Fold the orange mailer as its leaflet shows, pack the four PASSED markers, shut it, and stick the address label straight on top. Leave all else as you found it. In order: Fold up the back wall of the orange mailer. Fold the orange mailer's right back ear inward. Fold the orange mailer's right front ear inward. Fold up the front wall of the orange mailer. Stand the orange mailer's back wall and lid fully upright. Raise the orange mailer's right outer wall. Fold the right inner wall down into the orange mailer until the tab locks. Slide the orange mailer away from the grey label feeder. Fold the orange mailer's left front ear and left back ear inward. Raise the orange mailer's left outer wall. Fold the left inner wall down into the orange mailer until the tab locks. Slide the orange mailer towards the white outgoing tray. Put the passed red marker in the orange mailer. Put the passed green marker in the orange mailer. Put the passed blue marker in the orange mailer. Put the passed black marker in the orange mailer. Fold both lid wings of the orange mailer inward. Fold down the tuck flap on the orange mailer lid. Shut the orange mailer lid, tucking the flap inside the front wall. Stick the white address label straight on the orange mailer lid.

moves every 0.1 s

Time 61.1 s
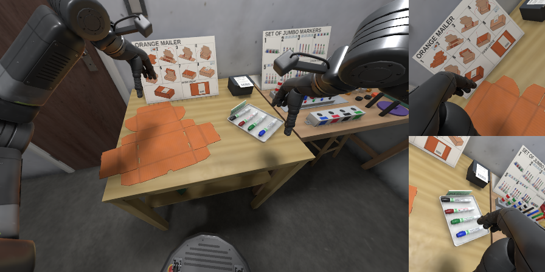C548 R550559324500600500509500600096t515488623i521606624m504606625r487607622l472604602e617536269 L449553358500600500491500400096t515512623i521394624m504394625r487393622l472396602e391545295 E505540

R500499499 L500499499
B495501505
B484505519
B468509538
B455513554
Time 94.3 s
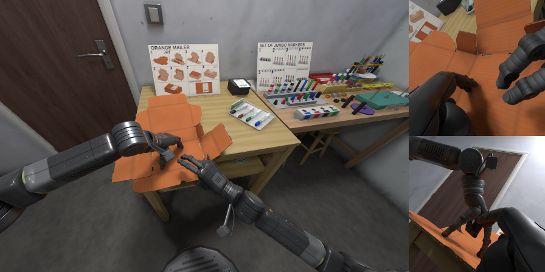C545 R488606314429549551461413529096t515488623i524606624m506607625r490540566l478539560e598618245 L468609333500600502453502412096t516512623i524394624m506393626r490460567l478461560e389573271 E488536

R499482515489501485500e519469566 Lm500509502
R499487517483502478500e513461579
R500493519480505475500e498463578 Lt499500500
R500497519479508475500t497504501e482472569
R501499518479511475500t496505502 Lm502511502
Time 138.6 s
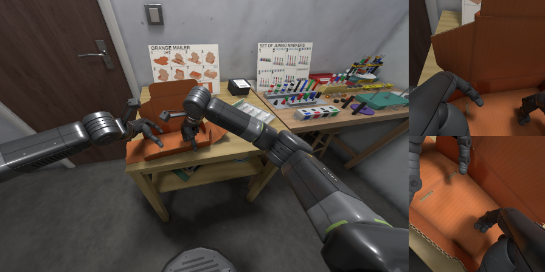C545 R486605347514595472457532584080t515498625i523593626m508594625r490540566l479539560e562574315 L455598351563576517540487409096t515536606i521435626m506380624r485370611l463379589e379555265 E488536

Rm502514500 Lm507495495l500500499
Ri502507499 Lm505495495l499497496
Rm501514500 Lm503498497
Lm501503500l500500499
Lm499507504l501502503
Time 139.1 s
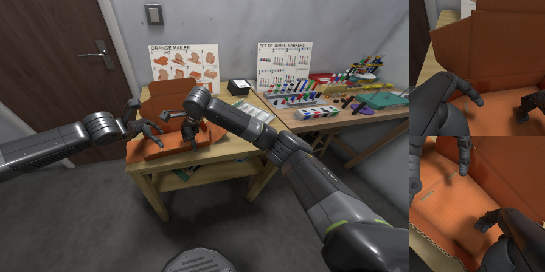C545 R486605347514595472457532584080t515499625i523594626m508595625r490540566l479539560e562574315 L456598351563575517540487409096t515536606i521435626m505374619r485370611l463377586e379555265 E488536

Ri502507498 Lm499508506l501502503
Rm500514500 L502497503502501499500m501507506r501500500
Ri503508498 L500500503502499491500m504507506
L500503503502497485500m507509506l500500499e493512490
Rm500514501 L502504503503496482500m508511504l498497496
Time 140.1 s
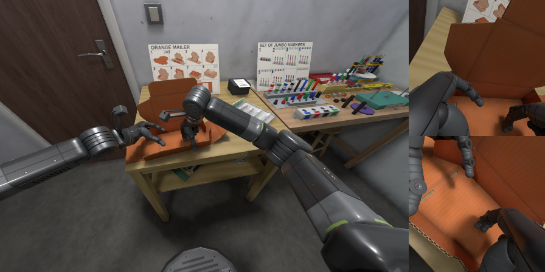C545 R486605347514595472456532584080t515500624i523595625m507596625r490540566l479539560e562574315 L458597352580554527541484410096t515536606i521435626m505374619r485370611l463380589e376564259 E488536

Rt500502500 Lm490503500
Rm498513501 L500502502m495508506
Rt502506500 Lm503506506r501500500
Rt504519500 Lm510506506r502500500
Lm512509506r503500500
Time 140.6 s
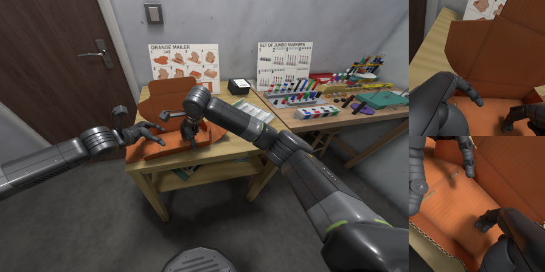C545 R486605346514595472456531584076t516504624i524596625m506595625r490540566l479539560e562574315 L457597352580554527541484410096t515536606i521435626m501374621r485370611l464381589e376564259 E488536

Lm511512506
Rm500513501 Lm509516505r500501500
Lm505512503r498500500
Lm498506501
Lm491501499
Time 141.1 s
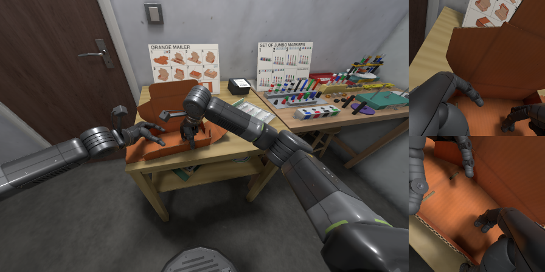C545 R486605346514595472456531584066t518515624i525597625m505595625r490540566l479539560e562574315 L457597352580554528542484411096t515536606i521435626m511382624r485370611l463381590e376564259 E488536

Lm489498497
Lm489497496
Lm489497497
Lm494499500
Lm502502504
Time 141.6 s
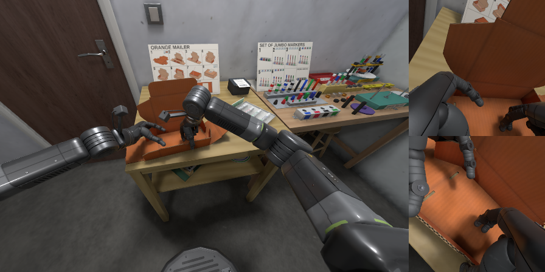C545 R486605346514595472456531584066t519515624i525597625m506595625r490540566l479539560e562574315 L458597352580553527541484410096t515536606i521435626m496375619r484370611l464381589e376564259 E488536

Lm509506506
Lm512508506
Lm511513506
Lm510516505
Lm506512503
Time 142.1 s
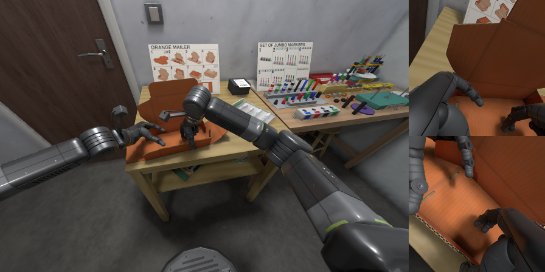C545 R486605346514595472456531584066t519515624i525597625m505595625r490540566l479539560e562574315 L457597352580554528542484411096t515536606i521435626m510380624r485370611l463381590e376564259 E488536

Lm500506501
Lm492500498
L504501501502501501500m489497497
L503504500505500504500m489496496
L503508499507499505500m488496497
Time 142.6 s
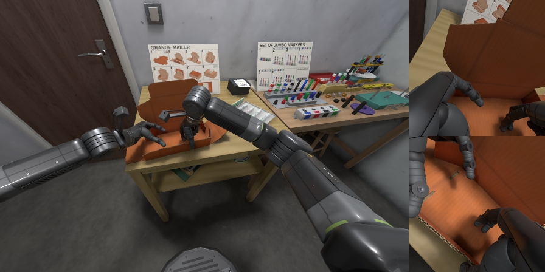C545 R486605346514595472456531584066t519516624i525597625m506595625r490540566l479539560e562574315 L458597352579554529541488410096t515536606i521435626m501377620r485370611l464381590e376566259 E488536

L502508499508499505500m493498500
L502508500508499506500m501502504
L502507501507499507500m509507506r502501501
L503507501505499506500m512511507
Lm511516507r502501501
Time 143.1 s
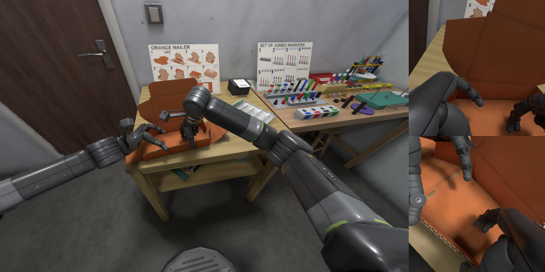C545 R486605347514595472456531584066t519515624i525598625m505596625r490540566l479539560e562575315 L458600351573558537543502410096t522538604i521435626m502375622r485370611l464381590e377571258 E488536

Lm511516505r500501500
Lm509511503r499500500
Lm507506501
Lt492498502m503503499
L505505502502501504500
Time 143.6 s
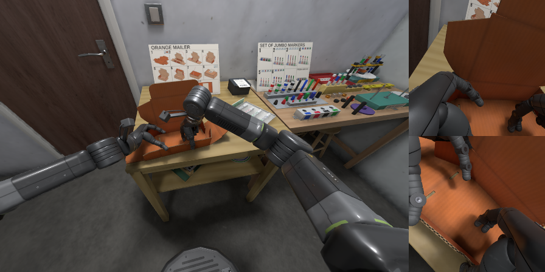C545 R486605347514595472456531584066t519515624i525598625m505596625r490540566l479539560e562575315 L458600351573558537544501410096t523538604i521435626m509379623r485370611l464381590e377571258 E488536

L504506502500501508500
L503507502499501511500m491499501e503492508
L502508502499501511500m488499502e504491508
L502509502500500509500m488501502r500500499
Lm493505503
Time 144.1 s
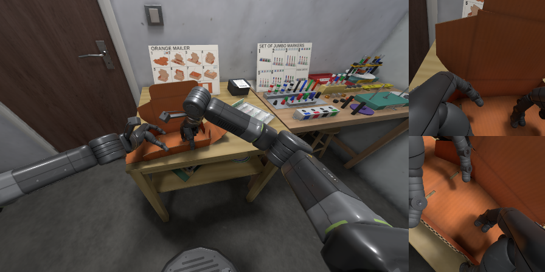C544 R486606347514595472456531584067t519515624i525598625m505596625r490540566l479539560e562575315 L458601351566567533542504409096t524538604i521435626m498375622r485370611l464381590e378567261 E488536

Lm501508503
Lm508508503
hold
Rt499490500i500501500m500500501
Rt498481499i500501500
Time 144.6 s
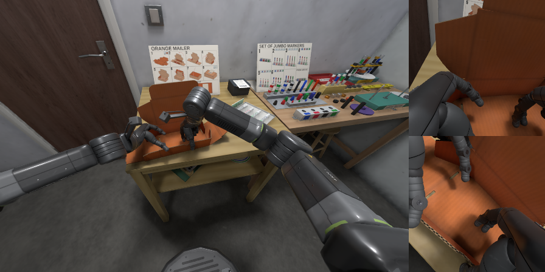C544 R486606347514595472456531584068t518513624i525598625m505596625r490540566l479539560e562575315 L457601351565568533543503410096t526538604i521435626m502378623r485370610l464381590e378566261 E488536

Rt497479499i500501500m500501500
Rt498489499
Rt500504500
Rt501510501
Rt501509501m501502500
